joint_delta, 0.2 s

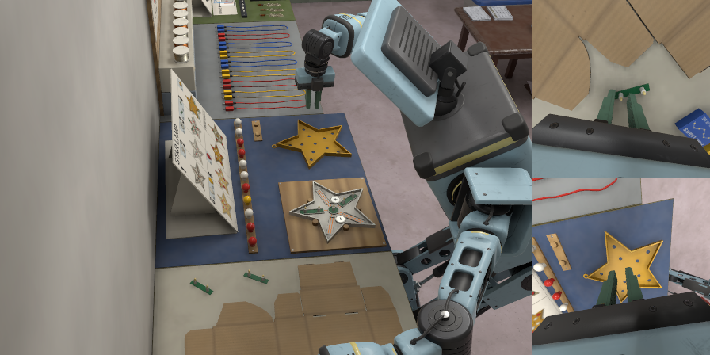R joints 135 80 -94 124 96 -95 -55, 404 -380 121, 1 0 -100, -99 -17 -1, 16. L joints 122 68 -101 55 -84 81 -155, 517 652 21, 0 0 -100, -63 78 0, 22. Torso joints 325. Base. Camera 569 1186 1222, -1 -74 -67, -100 0 1

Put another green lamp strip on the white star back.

L500500500499500500500478 B500500500
